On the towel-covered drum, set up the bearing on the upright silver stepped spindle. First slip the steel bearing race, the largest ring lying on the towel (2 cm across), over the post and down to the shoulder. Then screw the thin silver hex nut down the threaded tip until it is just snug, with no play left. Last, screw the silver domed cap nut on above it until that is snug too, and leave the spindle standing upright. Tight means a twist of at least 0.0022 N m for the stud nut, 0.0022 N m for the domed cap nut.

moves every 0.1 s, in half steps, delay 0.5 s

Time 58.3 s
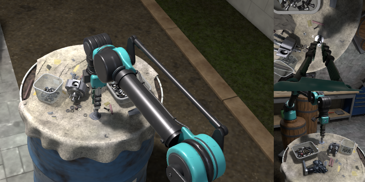C543 R487733475500600500540500408017

hold
hold
R502496499502500499491
hold
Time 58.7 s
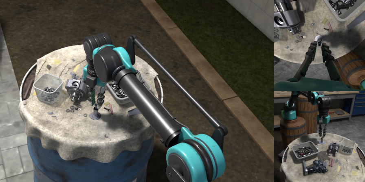C543 R487733475500600500594500466017

hold
hold
hold
hold
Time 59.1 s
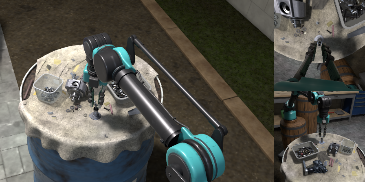C543 R487733475500600500598500483017

R501498497501508502500
R501498497501544502500
R501498497500584500497
R499500498498604501500
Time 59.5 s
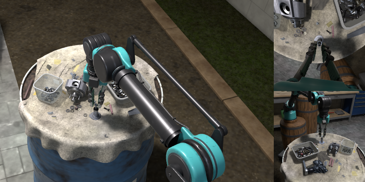C543 R487733475500600500599500483013

R501500497500608500500
R501498497500608500500
R499498498501606502500
R501500497501606502500
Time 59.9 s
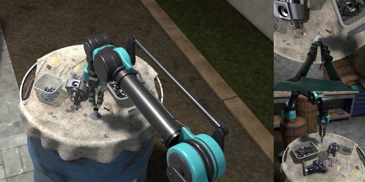C543 R487733475500600501595500469010

R501500497500608500500
R501498497500608500500
R501498497500608500500
R501500497501606502500
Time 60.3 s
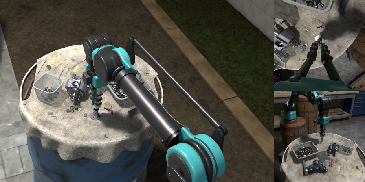C543 R487733475500600500545500411010

R499500498501606502500
R501498497500608500500
R501498497498608501500
R502498499501606502500
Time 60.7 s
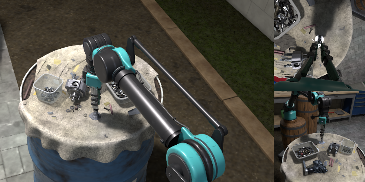C543 R487733475500600500467500406010

R502500499501606502500
R501500497500608500500
R501498497500608500500
R499498498500606500500
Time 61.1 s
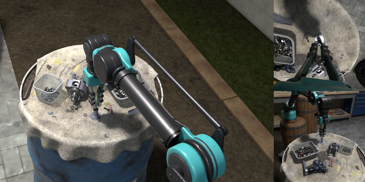C543 R487733475500600500409501459010

R501498497501606502500
R501500497501608502500
R501500497500608500500
R502498499500608500500
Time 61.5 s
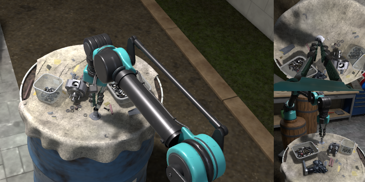C543 R487733475500600500407500537010

R502498499500606500500
R501500497501606502500
R501500497501600502500
R501498497500564500500
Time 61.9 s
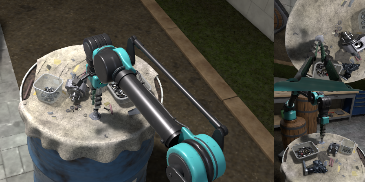C543 R487733475500600500462500593010

hold
hold
hold
R501498497500498500507
